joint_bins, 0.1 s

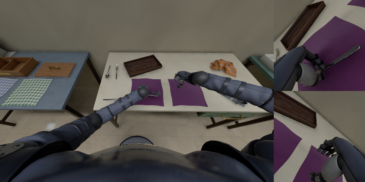R joints 63 68 -85 114 33 -52 66, 534 -297 994, 9 0 -100, 100 0 9, 60, tips 15 9 124, 21 85 126, 4 84 125, -12 85 122, -27 84 111. L joints 29 3 -59 83 -4 -74 56, 512 -60 861, 0 0 -100, -100 10 0, 8, tips 14 -33 124, 24 -53 125, 7 -59 126, -10 -42 57, -22 -41 52. Torso joints 825. Base. Head 0 57. Camera 120 0 1523, 54 0 -84, 0 -100 0

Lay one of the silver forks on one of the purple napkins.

128 128 128 128 128 128 128 160 128 128 128 128 128 128 128 128 128 128 128 128 128 128 128 128 128 128 128 128 128 128 0 128 131 129 128 127 129 128 127 129 128 128 128 128 128 128 128 128 128 128 128 128
